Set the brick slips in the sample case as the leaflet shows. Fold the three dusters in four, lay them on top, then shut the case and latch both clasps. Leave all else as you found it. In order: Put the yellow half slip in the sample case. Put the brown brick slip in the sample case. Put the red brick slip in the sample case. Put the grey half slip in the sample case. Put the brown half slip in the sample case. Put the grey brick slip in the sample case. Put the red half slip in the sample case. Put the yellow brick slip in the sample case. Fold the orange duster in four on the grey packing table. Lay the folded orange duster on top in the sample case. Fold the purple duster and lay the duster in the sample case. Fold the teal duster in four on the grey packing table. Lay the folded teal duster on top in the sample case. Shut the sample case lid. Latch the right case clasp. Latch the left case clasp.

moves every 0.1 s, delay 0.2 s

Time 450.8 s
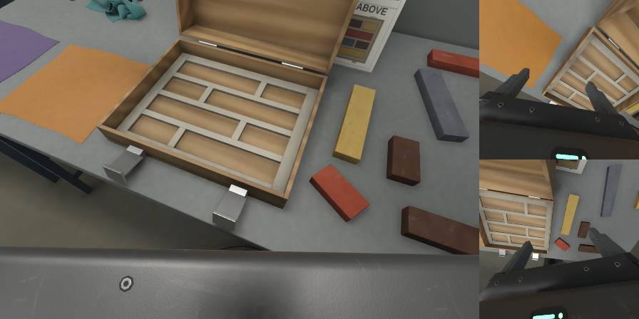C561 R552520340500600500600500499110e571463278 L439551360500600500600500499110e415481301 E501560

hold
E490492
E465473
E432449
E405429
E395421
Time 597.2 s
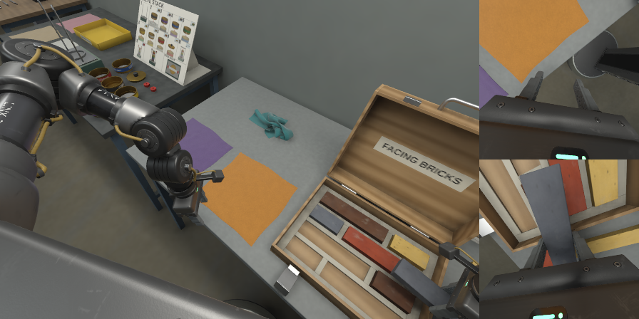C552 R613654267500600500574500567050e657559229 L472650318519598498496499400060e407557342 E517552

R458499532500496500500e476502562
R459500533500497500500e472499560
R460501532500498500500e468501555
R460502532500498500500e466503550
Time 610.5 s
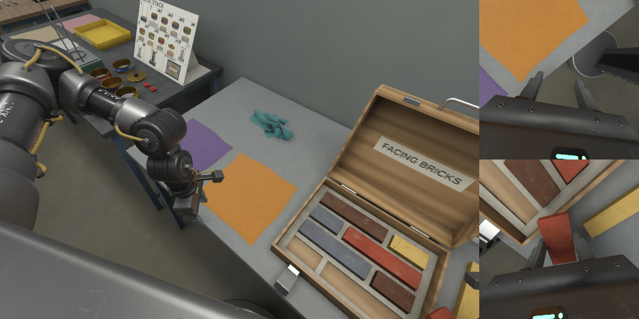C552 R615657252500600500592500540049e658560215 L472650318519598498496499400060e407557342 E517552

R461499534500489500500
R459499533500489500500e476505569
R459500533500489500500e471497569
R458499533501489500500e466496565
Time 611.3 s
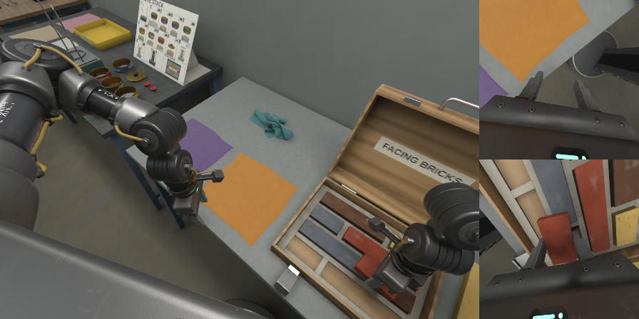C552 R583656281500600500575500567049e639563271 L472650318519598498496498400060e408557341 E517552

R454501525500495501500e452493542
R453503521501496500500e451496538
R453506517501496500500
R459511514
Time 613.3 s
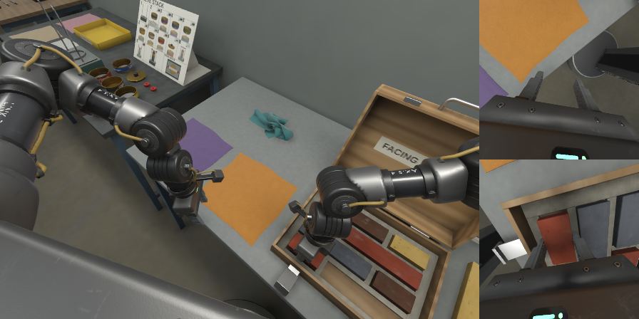C552 R547670298500600500566500575049e601573299 L472650318519598498496498400060e407557341 E517552

hold
hold
R499499499
R499500499500501500500
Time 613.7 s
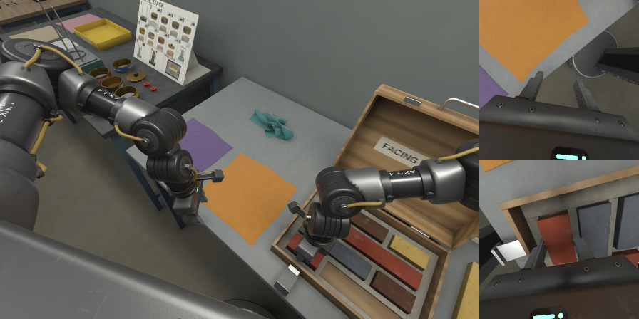C552 R547671298500600500565500576049e601574299 L472650318519598498496498400060e407557341 E517552

R499501499
R500502500
R500502500
R500502499
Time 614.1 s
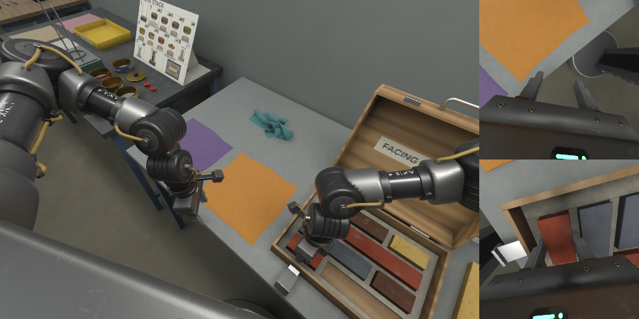C552 R546671298500600500566500575049e600574299 L472650318519598498496498400060e408557341 E517552

R500502499
R500502500
R500502500
R500502500
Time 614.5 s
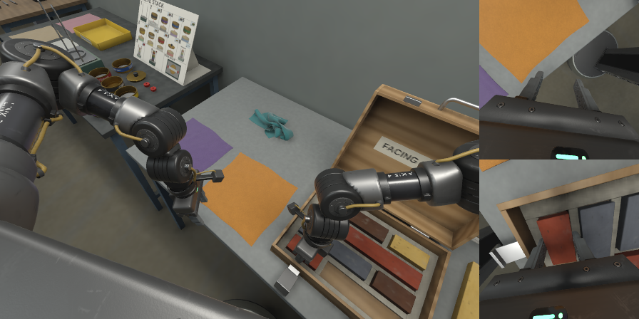C552 R546672298500600500566500575049e600575299 L472650318519598498496498400060e407557341 E517552

R500502500
R500502500
R500503500
R500504500
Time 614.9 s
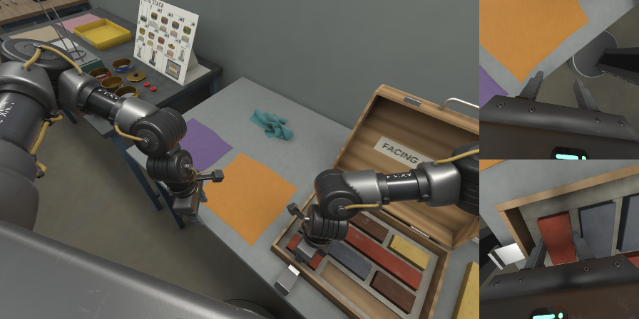C552 R546673298500600500566500575049e600576299 L472650318519598498496499400060e408557342 E517552

R500500500
hold
hold
hold
hold
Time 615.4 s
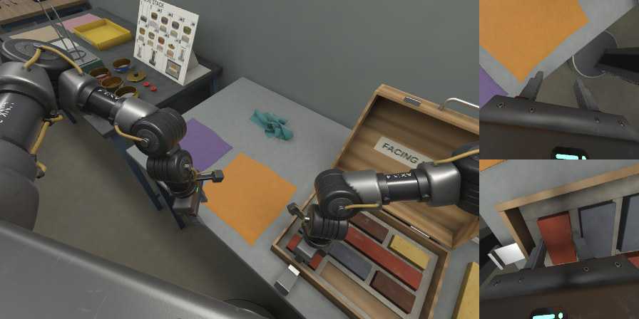C552 R546673298500600500566500575049e600576299 L472650318519598498496498400060e407557341 E517552

hold
R500500500500500500510
R500500500500500500506
hold
hold
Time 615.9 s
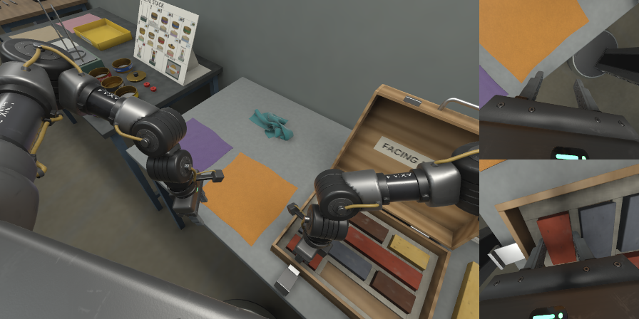C552 R546673298500600500566500575050e600576299 L472650318519598498496499400060e408557342 E517552

hold
hold
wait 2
R500493499
R501485499
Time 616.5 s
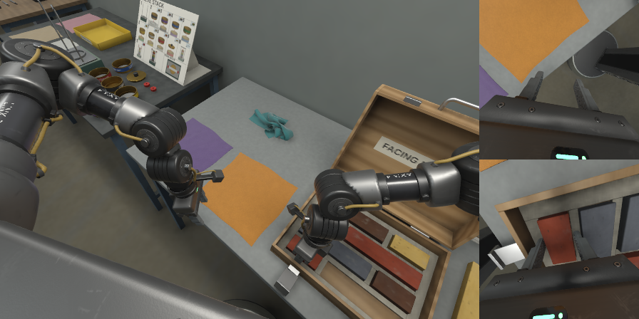C552 R546673298500600500566500575055e600576299 L472650318519598498496499400060e408557342 E517552

R502476500
R505470498499502500506
R518468494499506500500
R533471490500511500507
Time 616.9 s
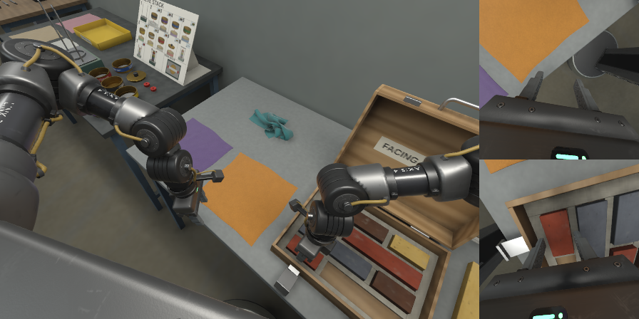C552 R547666298500600500566500575055e601572299 L472650318519598498496498400060e408557341 E517552

R544478487500515500500
R549487485500517500500e545484472
R550493483500518500500
R548497482499517500500
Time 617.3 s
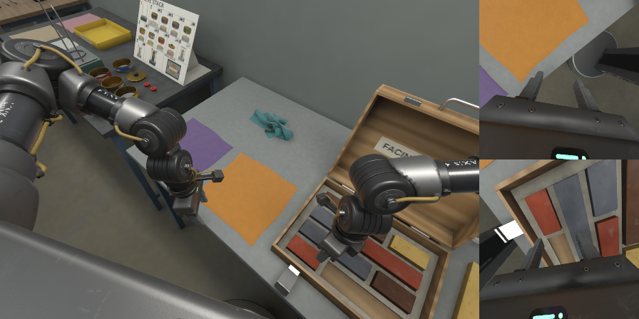C552 R558656295500600500576500565062e614563294 L472650318519598498496498400060e408557341 E517552

R546498482499518500500
R546498482500518499500
R546499482500518499500
R546499482500518500500e534493451
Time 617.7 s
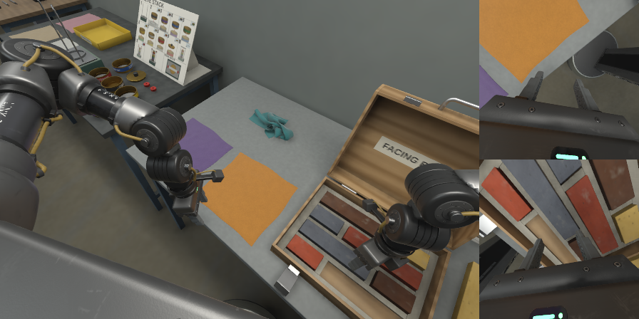C552 R580653287500600500591500541062e633559279 L472650318519598498496498400060e408557341 E517552

R544499482500518500500
R544499483500518500500
R542500484500518500500
R541500485500518499500
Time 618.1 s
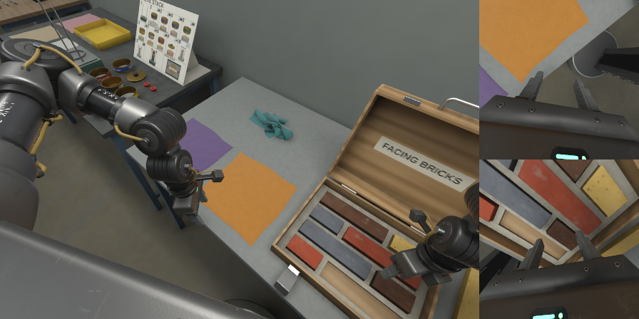C552 R599653280500600500599500516062e647557260 L472650318519598498496498400060e407557342 E517552

R540499486500518499500
R540499487500518500500
R539500489500518500500e508494463
R538500491500518500503
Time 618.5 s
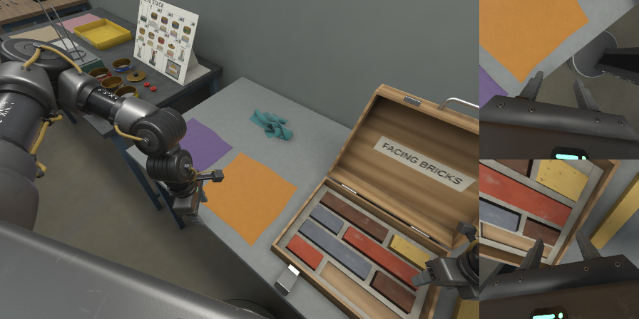C552 R616653274500600500600500490062e655556240 L472650318519598498496498400060e407557342 E517552

R537500493500518499500
R536502494500518499500
R535504496500518500500
R534505497500518500504
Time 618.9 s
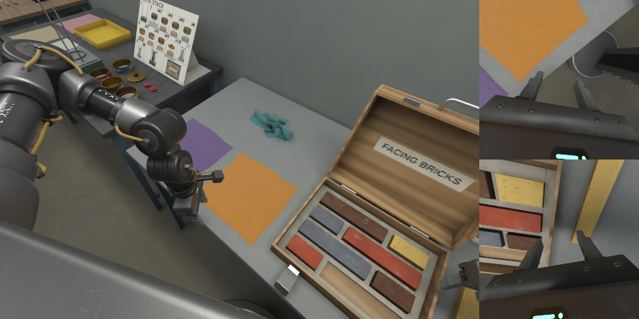C552 R632653270500600500594500465065e658554225 L472650318519598498496499400060e407557342 E517552

R531505498500517500500
R527504499500515499500
R521504500500512499500
R517503500500509500500
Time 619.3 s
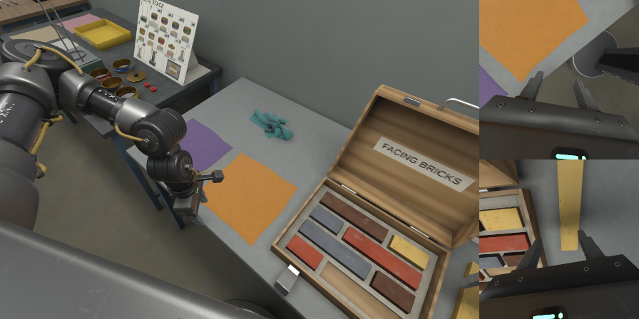C552 R645655269500600500582500443069e658555219 L472650318519598498496499400060e407557342 E517552

R512503500500507500500
R509502500500505500503
hold
hold
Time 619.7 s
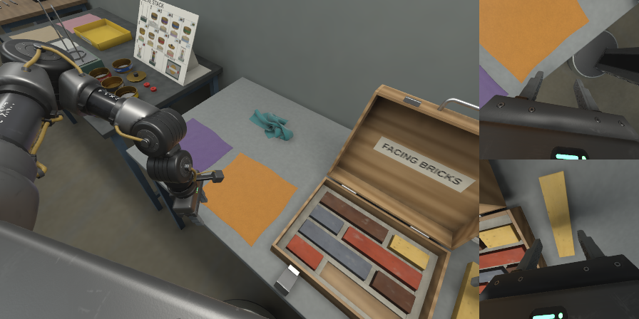C552 R652657269500600500574500433069e658556218 L472650318519598498496499400060e407557342 E517552

hold
hold
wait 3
R501507500500501500500
R502515501500501500497
